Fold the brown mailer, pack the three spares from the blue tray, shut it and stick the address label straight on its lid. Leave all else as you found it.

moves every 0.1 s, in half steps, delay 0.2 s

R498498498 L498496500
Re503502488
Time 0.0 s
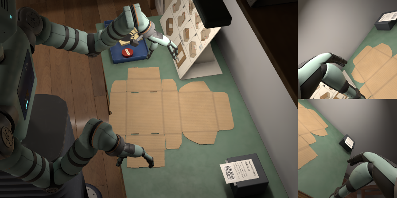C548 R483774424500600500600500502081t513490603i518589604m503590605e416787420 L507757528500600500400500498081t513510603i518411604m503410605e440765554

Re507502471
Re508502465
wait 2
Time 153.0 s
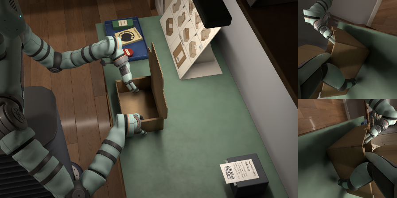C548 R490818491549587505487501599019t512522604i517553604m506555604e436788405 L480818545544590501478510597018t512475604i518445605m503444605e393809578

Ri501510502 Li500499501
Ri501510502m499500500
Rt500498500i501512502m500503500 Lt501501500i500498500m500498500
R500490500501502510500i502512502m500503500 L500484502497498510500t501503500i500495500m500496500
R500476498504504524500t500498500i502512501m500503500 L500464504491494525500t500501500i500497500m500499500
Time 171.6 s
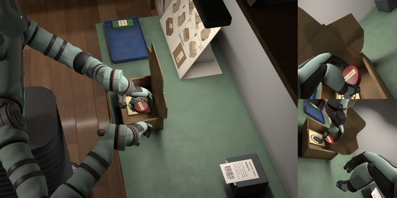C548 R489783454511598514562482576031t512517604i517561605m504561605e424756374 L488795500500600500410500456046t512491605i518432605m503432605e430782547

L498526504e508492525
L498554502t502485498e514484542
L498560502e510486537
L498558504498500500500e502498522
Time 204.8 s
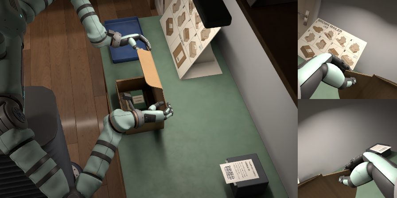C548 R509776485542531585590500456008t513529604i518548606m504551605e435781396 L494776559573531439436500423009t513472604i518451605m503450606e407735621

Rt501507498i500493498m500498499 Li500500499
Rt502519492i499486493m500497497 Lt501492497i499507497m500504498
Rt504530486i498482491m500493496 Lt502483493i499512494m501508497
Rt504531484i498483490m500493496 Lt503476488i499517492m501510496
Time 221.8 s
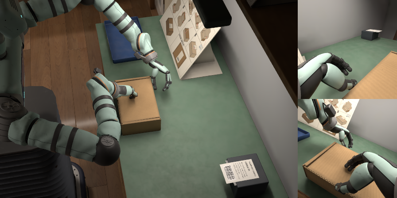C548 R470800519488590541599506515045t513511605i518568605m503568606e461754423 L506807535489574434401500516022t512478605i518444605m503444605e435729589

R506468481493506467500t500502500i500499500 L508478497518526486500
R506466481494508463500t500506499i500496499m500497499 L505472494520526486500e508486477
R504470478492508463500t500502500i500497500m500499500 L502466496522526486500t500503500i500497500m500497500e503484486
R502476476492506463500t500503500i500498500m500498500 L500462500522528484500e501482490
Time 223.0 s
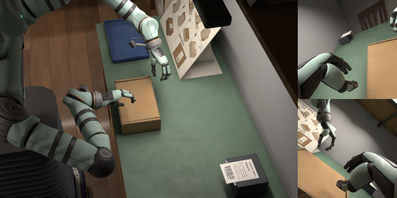C548 R474790501557578524580440507032t513518604i518563606m503562605e457765419 L504791537490597477428509569030t512482605i518439605m503439605e434713583

R500500462493506465500t500505499i500496499m500497499e483520472 L451482503520528486500t501502500i500498500m500498500
R506500460493506467500t500503500i500496500m500496500e481514470 L454482501520528486500i500498500
R524500458494506475500i500498500m500499500 L466486501513520491500t500502500
R551500453496504483500t500499501m500499501 L484492500506510497500
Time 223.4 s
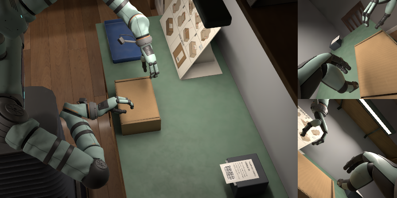C548 R475789492577561517561421508025t513522604i518558605m503559605e452772414 L494788538499600493446505584034t513484605i518437605m503437605e429704586

R571502451t499500500i500499500 L496496502502502500500
R581502450500500498500t500506499i500496499m500497499e506426458
R584500448t500502500i500499500m500499500e503426466
R584500446t500505499i500497499m500498499e499436472
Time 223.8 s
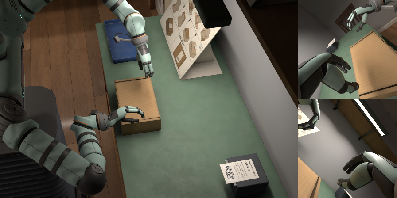C548 R488790482584553514552415508022t513522604i518557605m504558605e451765405 L491787539502600498451503587037t513485605i518436605m503436605e427701586

R584500446t500497501i500501501m500500501e496448478
R584500448e498458484
R586500448e499464490
R586502448500498502500e500472496
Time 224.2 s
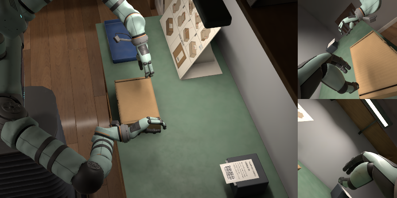C548 R507791470584553514552415508018t513525604i518555605m504556605e451751398 L491787539501600498451503587037t513485605i518436605m503436605e427700586

R586500448e498488496
R583500450e496506496
R582502448e498516500
R582500448e500524504
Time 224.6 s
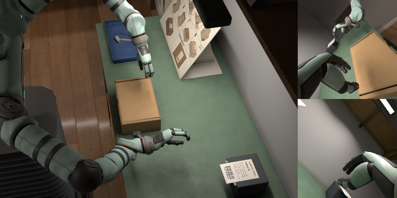C548 R527792458583553515552415509021t513523605i518556606m504557606e450745396 L491787539501600498451503587037t513485605i518436605m503436605e427701586

R572506443e496534502
R555516433500500498500e490542495
R538524421e483548490
R525528414e477550488
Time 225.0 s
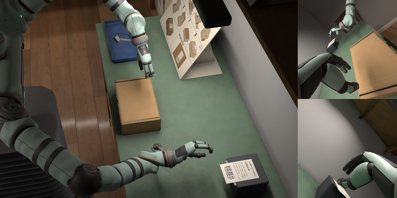C548 R545794445583553515553415509021t513523605i518556606m504557606e449749395 L491787538501600498451503587037t513485605i518436605m503436605e427700586

R513522433500500500500e483536492
R503510470e494520499
hold
hold
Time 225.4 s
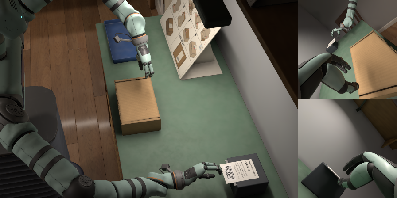C548 R550800429583553515553415509021t513523605i518556606m504557606e445758392 L491787538501600498451502587037t513485605i518436605m503436605e427700586

hold
R496496502
hold
R496494502 L496496502
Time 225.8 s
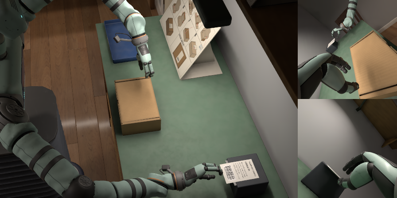C548 R550800429583553515552415509021t513523605i518556606m504557606e444759392 L491787539501600498451503587037t513485605i518436605m503436605e427701586

R496494504
hold
hold
R500496502
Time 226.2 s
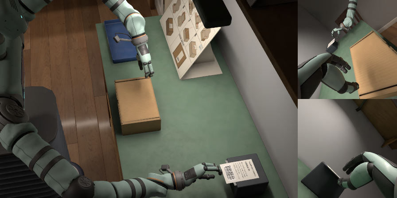C548 R550799429583553515552415509021t513523605i518556606m504557606e444758392 L491786538501600498451502587037t513485605i518436605m503436605e427700586

R514502503
R527510507e515530534
R529508509e514532536
R523502506t500502500i500498500m500499500e513522529
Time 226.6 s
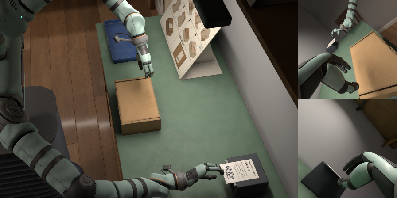C548 R552800430583553515552415509021t513523605i518556606m504557606e445759393 L491786539501600498451502587037t513485605i518436605m503436605e427700586

R520500504m500498500
R516498504t500504500i500496500m500496500
R508496503t500506500i500494500m500494500
R502496504i500494500m500494500
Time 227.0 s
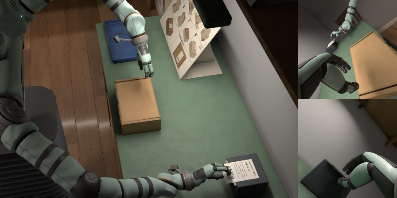C548 R558802430583553515552415509018t513524605i518554606m504555606e448764399 L491787539501600498451502587037t513485605i518436605m503436605e427700586

R498496502t500505500i500493500m500494500
Rt500505500i500493500m500494500
Rt500505499i500493499m500494499
Rt500506500i500498499m500498499
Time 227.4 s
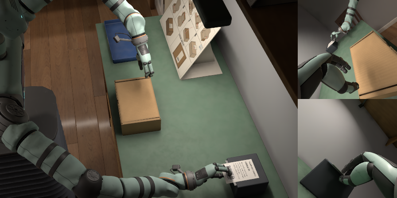C548 R559802431583553515552415509005t513530605i518547606m504548606e449765401 L491786539501600498451503587037t513485605i518436605m503436605e427700586

Rt500505498i500495498m500497498
Rt501510497i499491497m500496498 L498498500
Rt501514494i499487495m500493497
hold
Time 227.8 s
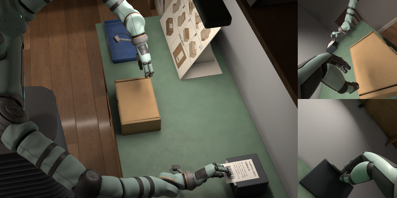C548 R559802431584553515552415509002t513532605i518546606m503547606e449765401 L491786539501600498451503587037t513485605i518436605m503436605e427700586

R496496502
R488488499500498498500t501511496
R476474498501498494500
R466456497503500486500i498488495
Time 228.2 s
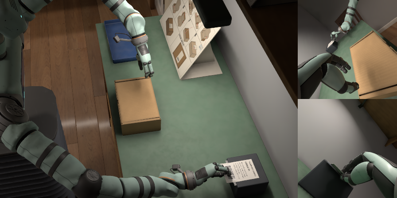C548 R559801431584552515552415509000t513535604i519545606m503546606e449765401 L491787539501600498451503587037t513485605i518436605m503436605e427700586

R462440494504500478500i498490496
R472434499505500472500
R477436510505500472500
R471450533504500478500
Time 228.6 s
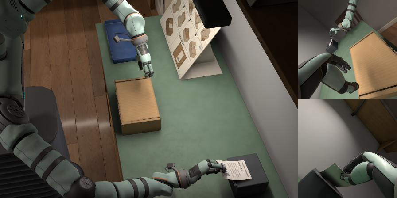C548 R553792430590541516541409507000t513535604i518543605m503544605e445763394 L490786538502600498451503587037t513485605i518436605m503436605e427700586

R458466554503500486500e494502495
R445476571
R438484580
R435488584
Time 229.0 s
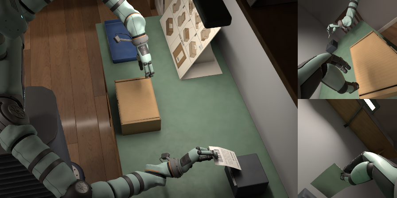C548 R546782438594529517528404505000t512535604i517543605m503544605e442763391 L491787538501600498451502587037t513485605i518436605m503436605e427700586

R437490584498500502500e503516512
R439490584e508516517
R439490584e510524523
R437490584e509530529
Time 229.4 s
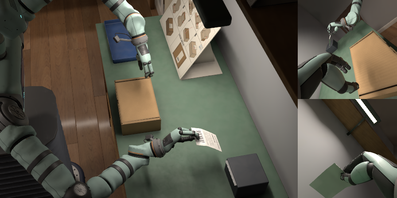C548 R532780456594530516529404505000t512535604i517543605m503544605e441766392 L491786538501600498451503587037t513485605i518436605m503436605e427700586

R437488582500500502500e511532535
R435488582e510534541
R436490580e510536545
R436494574500500502500e505538547
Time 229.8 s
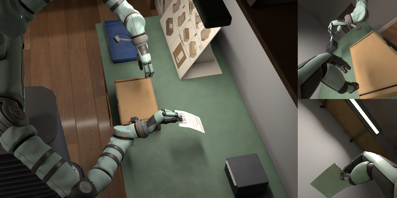C548 R519779475594531516530405505000t512535604i517543605m503544605e443772397 L491787538501600498451502587037t513485605i518436605m503436605e427700586

R435498566500500504500e503538547
R435498562500498504500
R436500558499498506500
R434500558499500506500
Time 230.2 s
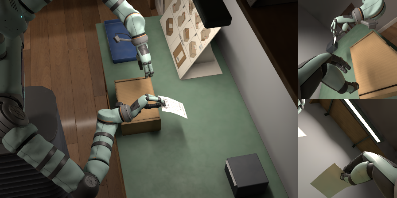C548 R505778491593533515533406505000t512535604i517543605m503544605e444780407 L491787539501600498451503587037t513485605i518436605m503436605e427700586

R432500557500500504500e494536558
R434500558500500504500e494532560
R434500560499498506500e488532563
R434502558e481532564
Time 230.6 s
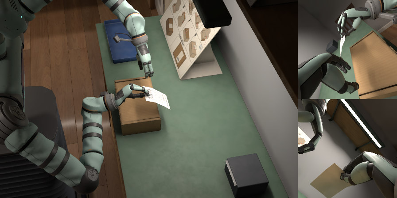C548 R490779504592537515536407506000t512535604i517543605m503544605e442790419 L491787539501600498451503587037t513485605i518436605m503436605e427700586

R438500552498500504500e480528562
R463498532e488516539
R487498511
hold
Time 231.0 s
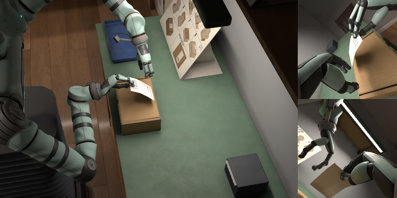C548 R477780516590541515540409507000t512535604i517543605m503544605e438797433 L491787539501600498451503587037t513485605i518436605m503436605e427700586

hold
hold
hold
R498498498
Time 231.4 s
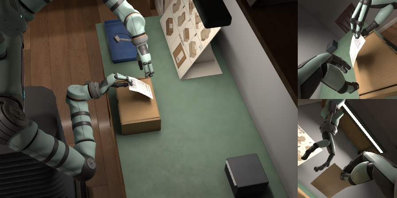C548 R477780516590541515540409507000t512535604i517543605m503544605e438797435 L491787539501600498451503587037t513485605i518436605m503436605e427700586

R500498498
R500498498
hold
hold
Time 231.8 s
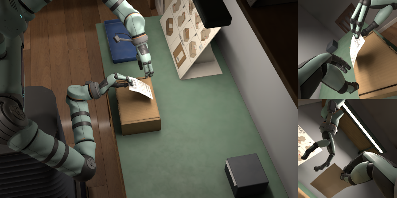C548 R477780516590541515540409507000t512535604i517543605m503544605e438797435 L491787539501600498451503587037t513485605i518436605m503436605e427700586

R498516482506502501500
R495536467508506501500 L497498492
R491542471506506501500 L496508455
R486542482504502500500e482514484 L496520419
R483542490e485512490 L493528407
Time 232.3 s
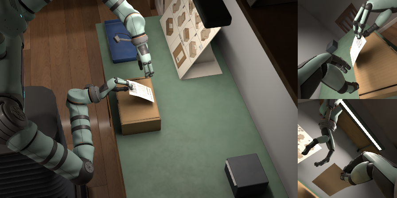C548 R477784513590541515541409503000t512535604i517543605m503544605e435800431 L491787538501600498451503587037t513485605i518436605m503436605e427700585

R482540494e482512496 L491530413500498500500
R484536498e484510498 L483532432
R488528499t502509497i499493497m501497499e488508499 L479532452
R492514499t501503499i500498499m500499499e494504499 L484524476
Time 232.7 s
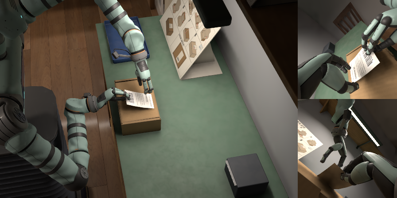C548 R474794510590540515541409501000t512535604i517543605m503544605e431803429 L490793520501600498451502587037t513485605i518436605m503436605e433703573

R498500502t500499500i500501500m500501500e500500502 L491514493
R500494502t500499500i500501500m500502500e504498502 L496510500
R500492500m500501500e504496502 L496510500
R500492500i500501500e504496502 L496510500
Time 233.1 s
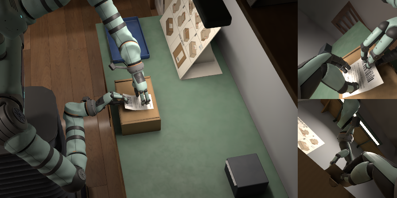C548 R472798510590540515541409501000t512534604i517544605m503544605e429804428 L487799513501600498451502587037t513485605i518436605m503436605e436706570

R500492500t500496500i500504500m500504500 L496510502
Rt500494499i500508500m500507500
Rt500494499m500506500
Rt500495499
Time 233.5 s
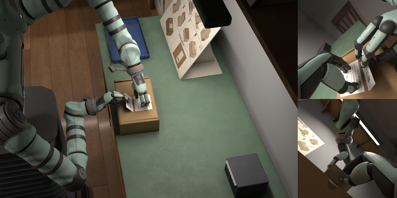C548 R473797510590540515541409501003t512530605i517545605m503546605e429803429 L486801513501600498451502587037t513486604i518436605m503436605e436707570

hold
Rt501498500
hold
Lt499501500
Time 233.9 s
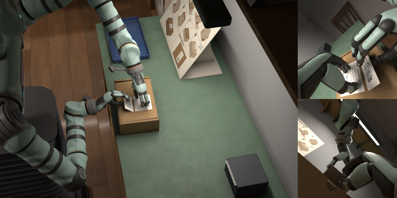C548 R473797510590540515541409501016t512524604i517552605m503552605e430803429 L486801513501600498450502587037t513485604i518436605m503436605e436708570

Rt501500501
Rt501501501
Rt501501501 Lm501500501
Rt501501500
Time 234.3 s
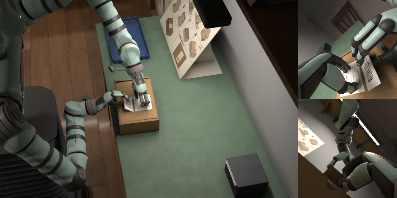C548 R473797510590540515541409501016t513523604i517552605m503552605e430803429 L486801513501600498450502587037t513485604i518436605m503436605e436708570

hold
Rt501501500
R500498502
Lt498500501
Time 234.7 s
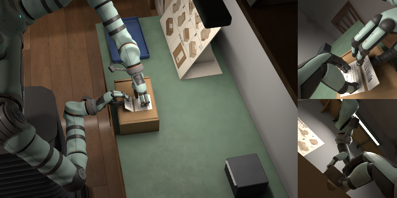C548 R473797510590540515541409501015t513525604i517552605m503552605e430803429 L486801513501600498450502587037t513486604i518436605m504436605e436708570

Lm500499501
hold
R500498500
R496498500 Lt498501500
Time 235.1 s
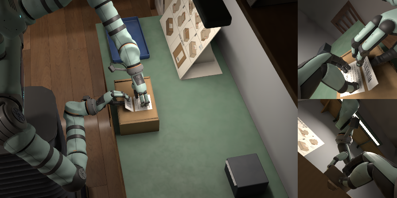C548 R473797510590540515541409501014t513526604i517552605m503552605e430803429 L486801513501600498450502587036t513485605i518436605m504436605e436707570

R488498499
R478496498
R468494495t500502500
R472486479500498502500t500501499i501503500m500503500 L492506501500506498500t497500499
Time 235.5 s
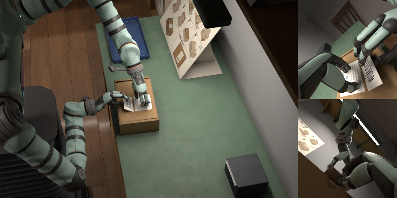C548 R472798510590541515541409502017t513523605i517552605m503552605e429804428 L486801513501600498450502587037t513485605i518436605m504436605e436707570

R491478453496492504500t499501499e512480443 L482508498498514498500m499498500
R510474437493488505500t499496499i500505500m500505500e524460418 L474508497498520500500
R517474433493488507500t499497500e523450414 L470508495500520502500
R523476436493488507500t499496500i500505500m500505500e519442415 L468506495500520502500t503503501
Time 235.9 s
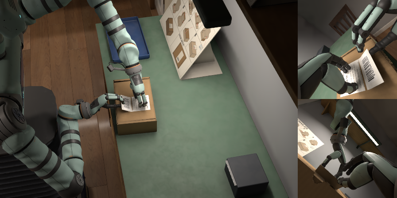C548 R468795503589543518543410505019t513523605i518555605m503555605e428803422 L484801513502600498456503590035t509484604i518436605m503436605e436708571

R530476441495488508500t500497500e518434419 L466506497500522502500t505503501
R540476446495488508500t500496500i500504500m500504500e520426424 L468506497500522500500t506503501
R549478451495488508500t500496500i500504500m500504500e517420431 L468506497500520500500t507503501
R553480453497488508500t500496500i500504500m500504500e512414437 L474506497498516502500t507502501m501500501
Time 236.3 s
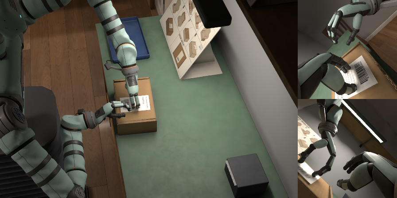C548 R474790489584549524547413514028t513519604i518560605m503560605e433790403 L478801512501600498471502596037t508485604i518436605m503435605e436708573

R553480451497488508500t500495500i500504500m500504500e506410442 L486506501498508502500t507502501
R553480451497488510500i500504500m500504500e499410450 Lt508501501
R553480453497490510500t500495500i500504500m500504500e494414457 Lt507501501
R553482455495488508500t500496500i500504500m500504500e491420465
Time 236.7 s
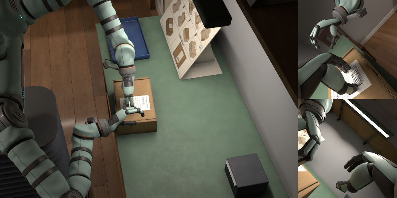C548 R486786478578555531551417521038t512514604i518565605m503565605e435771388 L475801511501600498480502598038t511486604i518436605m503435605e436709575

R555482455495488508500t500495500i500505500m500505500e489426471 Lt505500501
R542484464497492508500
R518490484500496504500
Lt504500500
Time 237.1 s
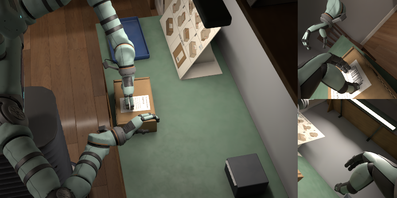C548 R498783468571561536554421527049t512509604i518570605m503570605e433753380 L475801511501600498480502598038t513486605i518436605m504435606e436709575

hold
Lt504499500
Lm500500499
hold
R496498504
Lt503499500
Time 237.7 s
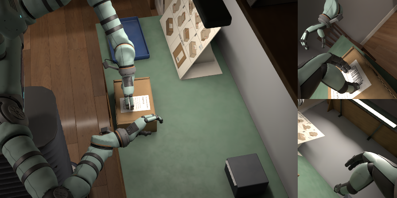C548 R499783467570562537555421528051t512508604i518571605m503572605e432750378 L475801511501600498480502598038t513486605i518436605m504436605e435709575

R498496504
hold
hold
L495480506496494500500
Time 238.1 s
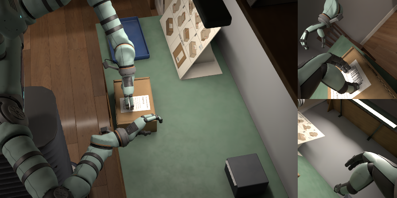C548 R499783467570562537555421528051t512508604i518571605m503572605e432750379 L475801511501600498480502598038t513486604i518436605m504436605e436708574

L494456516496488500500t503502500i500497500m500497500
L494450544496486500500t499504500i500495500m500496501
L493460572496486498500t497504500i500496500
L493472592496486498500m500498500
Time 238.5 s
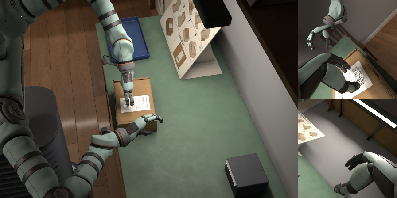C548 R499783467570562537555421528051t512508604i518571605m503572605e432750379 L474796514501600497475503597040t516486605i518434605m504434605e433705576

L492478602498486500500t498502500i500498500m500498500
L494480604498488500500t499505500i500495500m500495500
L494480604498488500500
R498498500 L492480604498486500500t500504500
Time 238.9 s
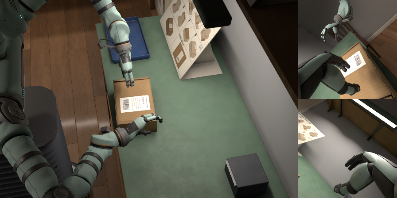C548 R499783468570562537555421528051t512508604i518571605m503572605e432750378 L473790534503600495464506593047t513490605i518431605m504431605e424700591

L492478604498486500500t500503500i500498500m500498500e446506557
L492480604498488500500t500506500i500495500m500495500e444516559
L492482598500488500500t500505500e446524555
L496488560500492500500
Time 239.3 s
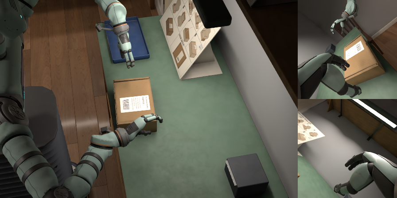C548 R499783468570562537555421528051t512508604i518571605m503572605e432750378 L472786557504600492455509589056t513495605i518426606m504426606e411700606

hold
L500498500
hold
L498496498
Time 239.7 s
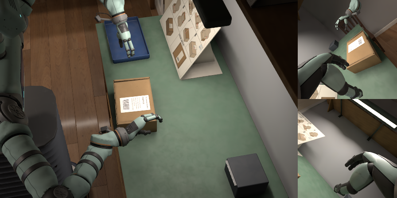C548 R499783468570562536555421528051t512508604i518571605m503572605e432750379 L472784568505600492451509587064t513499605i518422605m504422605e403703613

hold
hold
hold
hold
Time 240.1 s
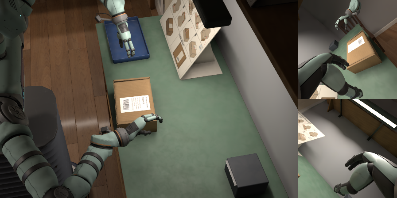C548 R499783468570562537555421528051t512508604i518571605m503572605e432750379 L472784567505600492451509587064t513499605i518422605m504422605e403703613

hold
hold
hold
hold
